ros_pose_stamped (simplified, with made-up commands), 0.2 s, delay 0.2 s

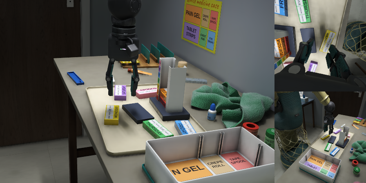R 638 29 94, 0 1 -100, -100 6 0, 51. Camera 555 -831 419, 14 92 -36, 99 -13 5
pose: {position: {x: 0.6381, y: 0.0286, z: 0.0942}, orientation: {x: -0.685, y: 0.728, z: 0.001, w: 0.003}}
gripper: {position: 0.0507}

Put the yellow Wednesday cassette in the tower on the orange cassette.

pose: {position: {x: 0.6106, y: 0.0199, z: 0.0559}, orientation: {x: -0.672, y: 0.740, z: 0.004, w: 0.001}}
